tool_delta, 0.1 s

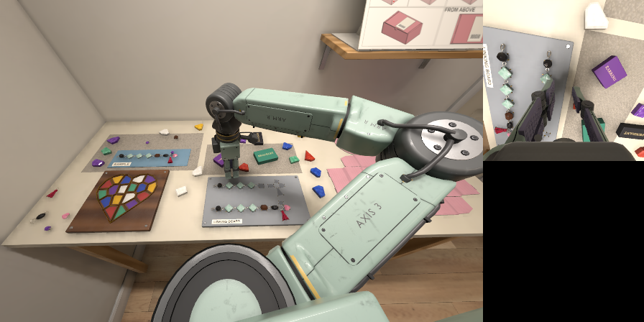R -36 447 359, 1 100 0, -18 0 98, 31. Base. Head -11 49. Camera 1289, 0 75 66, 100 0 0

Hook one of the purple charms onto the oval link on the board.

R552538500499500487500 B500500500
